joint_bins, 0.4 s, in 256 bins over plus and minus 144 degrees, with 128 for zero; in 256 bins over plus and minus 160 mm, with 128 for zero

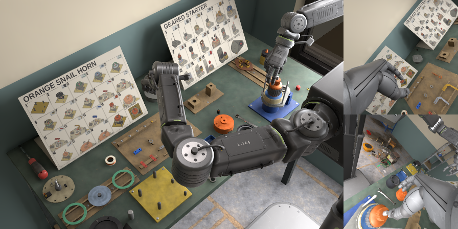R joints 101 56 -107 125 116 -53 -46, 368 -106 210, 0 -2 -100, -22 97 -2, 57, tips 13 5 105, 20 74 106, 6 74 105, -8 34 55, -18 33 50. L joints 100 74 -94 107 81 -59 22, 533 323 272, 0 0 -100, -97 26 0, 14, tips 13 -21 104, 13 -58 106, 5 -37 62, -8 -34 55, -18 -33 49. Torso joints 768. Base. Camera -176 865 1164, 51 -43 -74, -66 -75 -1

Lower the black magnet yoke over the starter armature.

128 113 129 126 126 133 135 237 128 122 128 128 134 128 128 134 128 128 128 128 128 128 128 128 128 128 128 128 128 128 45 128 128 128 128 128 128 128 128 128 128 128 128 128 128 128 128 128 128 128
